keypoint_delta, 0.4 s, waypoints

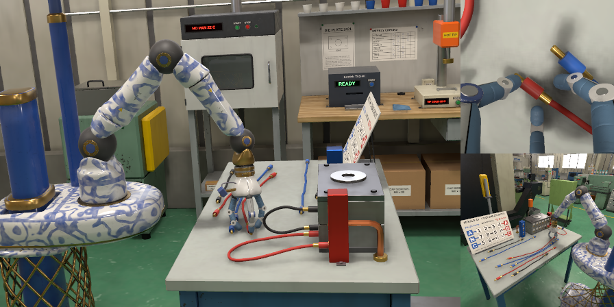R 13 667 1676, 2 98 -18, -16 18 97, 46, tips 0 -31 146, 27 15 147, -27 15 146. Base. Camera 1525, -2 26 97, 100 6 0

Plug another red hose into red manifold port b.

R499504506497500509503497472t500499500i485492500m514493500 B500500500
